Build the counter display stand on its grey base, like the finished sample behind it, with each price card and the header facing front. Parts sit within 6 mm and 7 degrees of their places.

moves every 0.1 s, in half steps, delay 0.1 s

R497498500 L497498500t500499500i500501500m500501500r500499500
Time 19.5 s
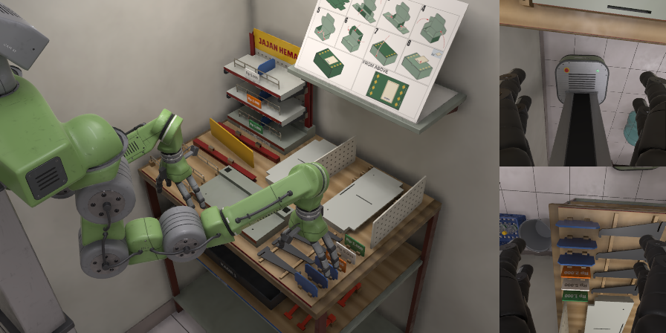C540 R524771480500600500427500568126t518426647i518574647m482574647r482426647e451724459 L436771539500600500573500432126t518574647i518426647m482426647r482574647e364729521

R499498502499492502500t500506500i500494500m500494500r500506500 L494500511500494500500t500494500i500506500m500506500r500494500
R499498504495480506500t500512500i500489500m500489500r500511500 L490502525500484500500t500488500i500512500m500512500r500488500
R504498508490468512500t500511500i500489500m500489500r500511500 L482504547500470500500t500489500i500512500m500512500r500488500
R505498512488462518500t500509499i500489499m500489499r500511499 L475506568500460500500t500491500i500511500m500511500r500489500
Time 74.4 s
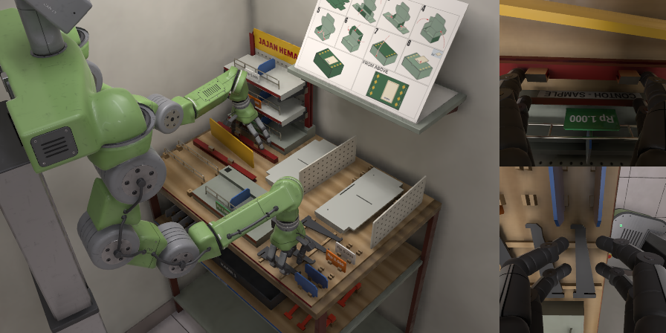C540 R512793493500600500429500430030t518477647i518523647m482524647r482477647e445731453 L486794641514598513432500573126t518573647i518427647m482428647r482572647e426723576

Lr500495500
Lt500496500i500504500m500504500r500496500
Lt500497500i500505500m500504500r500496500
Lt500499500i500505500r500496500
Li500503501m500501500r500499500
Lt500495502i500509503m500506502r500493502
Lt500489503i500515504m500513503r500487503
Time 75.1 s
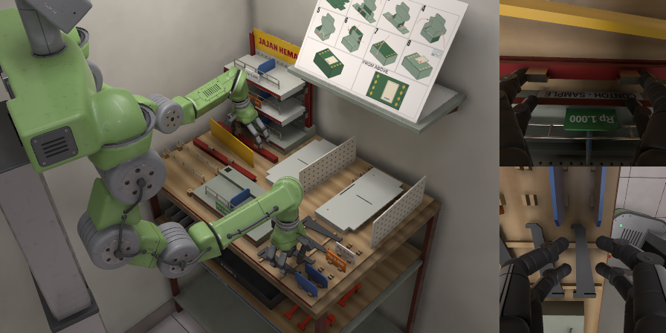C540 R512793493500600500429500430030t518477647i518523647m482524647r482477647e445731453 L486794641514598513432500573122t518569647i518431647m482437648r482563648e426723576

Lt500488503i500518504m500515503r500485503
L499496497t500487502i500519503m500513501r500487501
L499486497t500487502m500508500r500492500
L499478497i500519503
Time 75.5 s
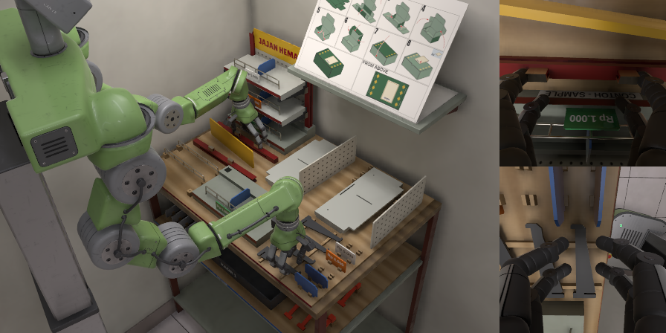C540 R512793493500600500429500430030t518477647i518523647m482524647r482477647e445731453 L486792641514598513432500573120t518568647i518432647m482452650r482548649e426723576

L498480499t500488502i500518503m500501500r500499500
L497488497t500491502i500513503m500495500r500505500
Lt500494501i500510502m500491499r500509499
Lt500495502i500508502m500489499r500510499
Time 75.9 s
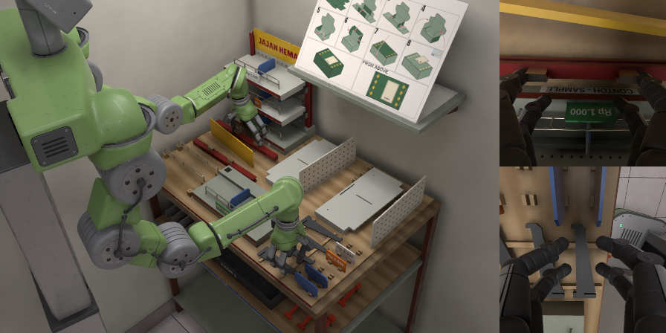C540 R512793493500600500429500430030t518477647i518523647m482524647r482477647e445731453 L486791641514598513432500573121t518568647i518432647m482448650r482551649e425723576

Lm500493499
L501488498t500490502i500515503m500503500r500497500
L499480497t500486503i500519504m500510501r500490501
L498468499t500487502
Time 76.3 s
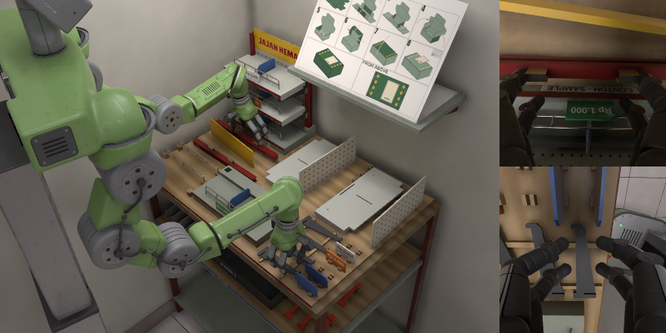C540 R512793493500600500429500430030t518477647i518523647m482524647r482477647e445731453 L486789641514598513432500573120t518568647i518432646m482448650r482551649e425722576

L496466498t500484502i500523503m500509500r500491500
L499474497m500506499
hold
hold
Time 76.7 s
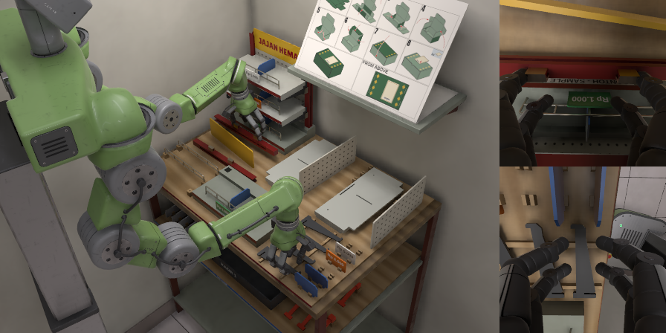C540 R512793493500600500429500430030t518477647i518523647m482524647r482477647e445731453 L486785641514598513432500573119t518567646i518432646m482456649r482544649e425722575

Lt500488502i500518503m500495500r500504500
L499492497502502501500t500492501i500513502m500490499r500509499
L499470482511506500500t500493501i500511502m500488499r500511499
L499446461523514497500t500494501i500510502m500490499r500510499
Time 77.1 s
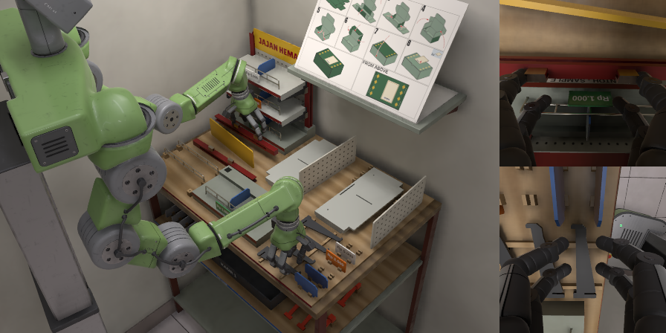C540 R512793493500600500429500430030t518477647i518523647m482524647r482477647e445731453 L486783640514598516434498575120t518568646i518432646m482448648r482551648e424723574

L502438427536522491500i500509502m500493499r500507499
L504440402547526487500t500495501i500508502m500495499r500505499
L510446383548524489500t500491502i500513503m500502500r500498500
L515450379546522493500t500487503i500519503m500509501r500491501
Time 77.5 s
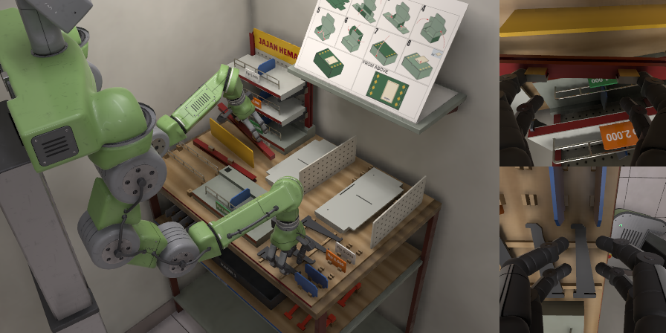C540 R512793493500600500429500430030t518477647i518523647m482524647r482477647e445731453 L488769620527586543447476581120t518568646i518431646m482442648r482557648e412736553

L527454381549522501500t500485503i500523503m500514501r500486501
L533456388553522507500i500524504
L535458395555524508500t500485502
L528462401555528508500t500487502i500520503m500500501r500500501
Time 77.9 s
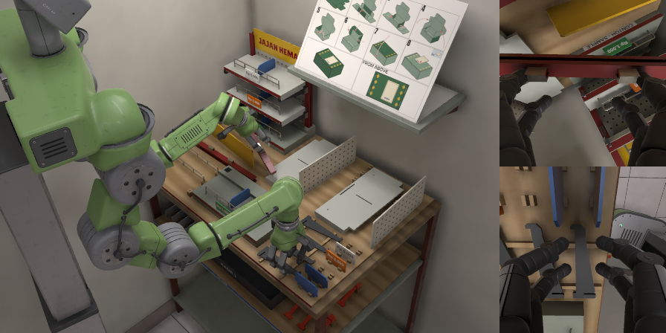C540 R512793493500600500429500430030t518477647i518523647m482524647r482477647e446731453 L494761600532569565459448575119t518567646i518432646m482454648r482545649e404740538

L520464400554532505500t500490502i500516503m500494500r500506500
L514464398553534502500t500492502i500514503m500491500r500509500
L513464391553536498500t500494502i500512503m500491499r500509499
L513466384553538498500i500510503m500492499r500508499
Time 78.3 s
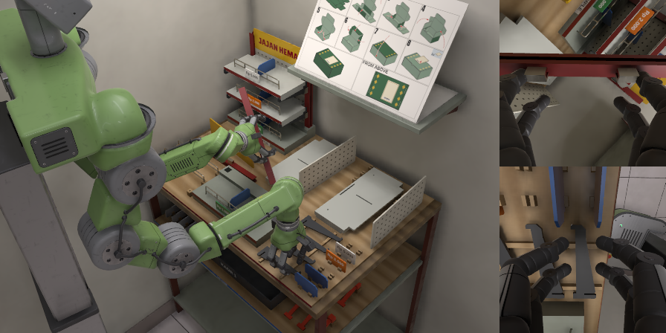C540 R512793493500600500429500430030t518477647i518523647m482524647r482477647e446731453 L499751576550538578478418554121t519568646i518431645m482446649r482553649e393743532

L517472381548538498500t500494501i500509502m500494499r500506499
L521478381546538499500t500492502i500514503m500501500r500499500
L527486381545540501500t500488502i500522504m500509501r500491501
L530494385543540505500t500487502i500526504m500513501r500487501
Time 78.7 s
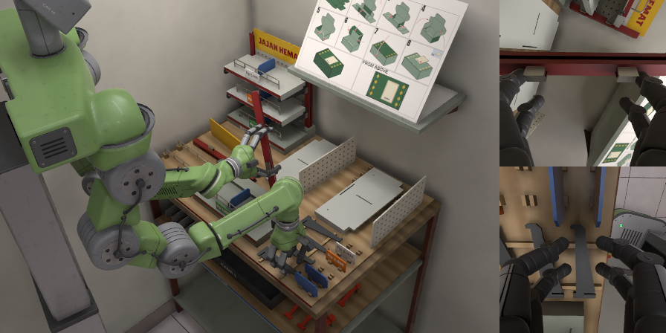C540 R512793493500600500429500430030t518477647i518523647m482524647r482477647e446731453 L504747554569516571489406532120t519566646i518430645m482445648r482554648e387744532

L531506398544540509500t500486502
L528518416543540511500i500525504
L519534443534534506500t500488502i500523504m500501500r500499500
L510542470523524501500t500491502i500519504m500495500r500505500
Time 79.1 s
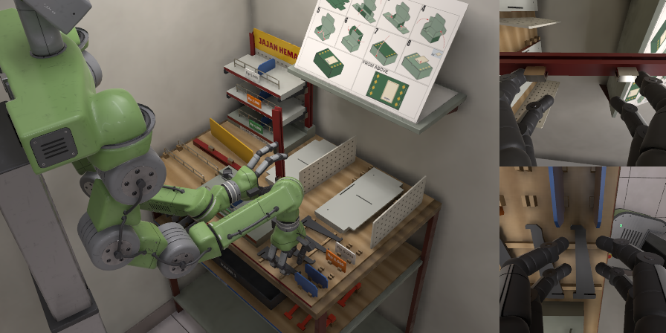C540 R512793493500600500429500430030t518477647i518523647m482524647r482477647e446731453 L510750536585502553499400505119t519566646i518431645m482455649r482544649e386745533

L503530488511514500500t500493501i500515503m500491499r500509499
L501512498t500494501i500513503m500490499r500510499
Lt500495501i500511503m500491499r500509499
Lt500496501i500510502m500493499r500507499
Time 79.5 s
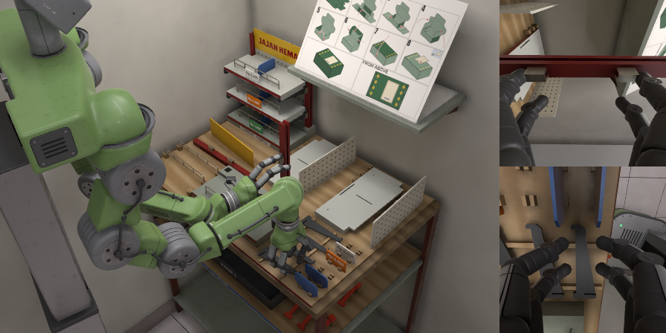C540 R512793493500600500429500430030t518477647i518523647m482524647r482477647e446731453 L511754534588500548500400500120t519567646i518431645m482445648r482554648e385746533

Lm500495499r500505499
L497498501t500492502i500516503m500502500r500498500
L497498503t500488502i500521504m500510501r500490501
Lt500486502i500525504m500514501r500486501
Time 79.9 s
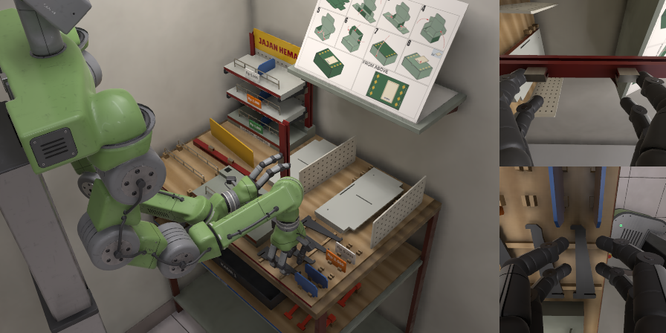C540 R512793493500600500429500430030t518477647i518523647m482524647r482477647e446731453 L511754534588500548500400500120t519567646i518431645m482447648r482552648e385746533

L495498502t500486502m500511501
hold
Lt500489502i501521504m500499500r500501500
Lt500492502i501517504m500494500r500507500
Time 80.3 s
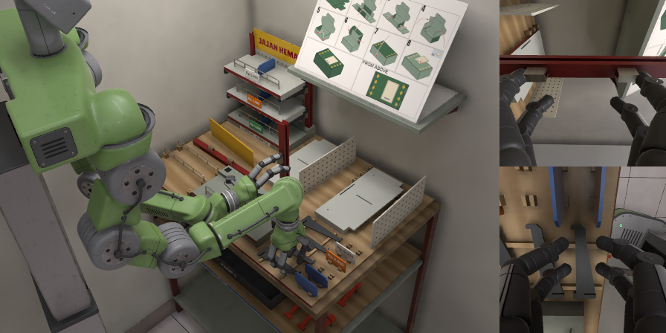C540 R512793493500600500429500430030t518477647i518523647m482524647r482477647e446731453 L510754534588500548500400500119t519566646i518431645m482455649r482545649e384746533

L498498499503500499500t500494501i501513503m500489499r500511499
L498500499504502500500t500495501i501512503m500489499r500510499
L497500501504504500500t500496501i501510503m500492499r500508499
Li500509502m500494499r500506499
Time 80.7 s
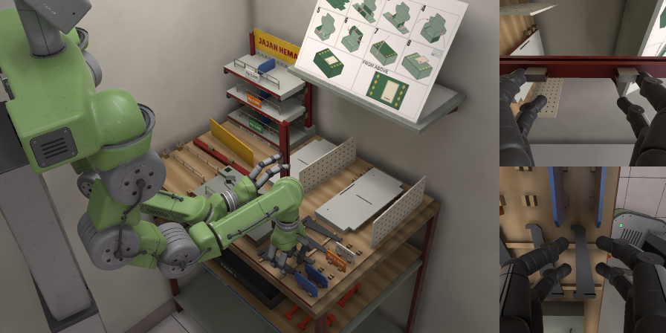C540 R512793493500600500429500430030t518477647i518523647m482524647r482477647e446731453 L510754534588499547500400498121t519567646i518431645m482443648r482556648e384746533

Lt500495502i501511503m500499500r500502500
Lt500491502i501517504m500505501r500495501
Lt500487502i501523504m500512501r500488501
Lt500486502i501525504m500513501r500487501
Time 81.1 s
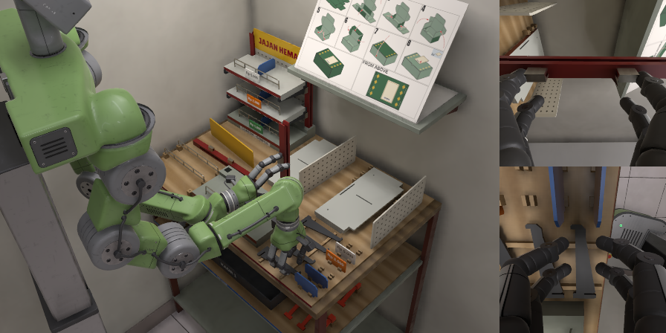C540 R512793493500600500429500430030t518477647i518523647m482524647r482477647e446731453 L510754534589499546500400498120t519567646i518431646m482446648r482553648e384746533

hold
L499498497r500495500
Lt500489502i501522504m500499500r500501500
Lt500491502i501518504m500494500r500506500
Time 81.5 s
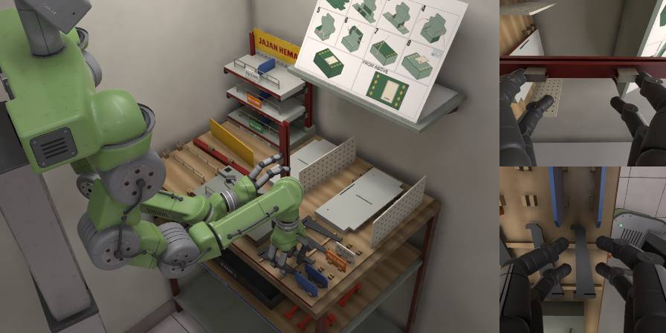C540 R512793493500600500429500430030t518477647i518523647m482524647r482477647e446731453 L511754534589499546499400498120t519567646i518431645m482454649r482545649e384746533

Lt500493501i501515503m500491499r500509499
Lt500494501i501513503m500490499r500509499
Lt500496501i501510502m500491499r500509499
L496500498i501509502m500493499r500507499
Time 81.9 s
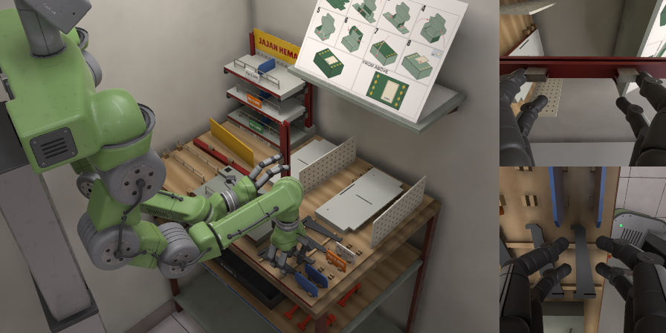C540 R512793493500600500429500430030t518477647i518523647m482524647r482477647e446731453 L511754534589499546500400498121t519567646i518431645m482444648r482555648e384746533

L496502498501498498500
L496506498t500492502i501515503m500503500r500497500
L498508499t500488502i501521504m500511501r500490501
Lt500486502i501525504m500514501r500486501
